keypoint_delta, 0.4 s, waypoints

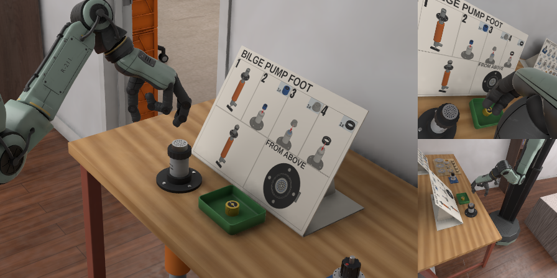R -91 716 1353, 2 100 0, 100 -2 -9, 72, tips 19 10 149, 31 102 150, 8 102 150, -14 48 79. Base. Camera 918, 2 50 87, 100 -3 0

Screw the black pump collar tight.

R495496495494499499502501497t500499499i500501500m500500500r500500500 B500500500
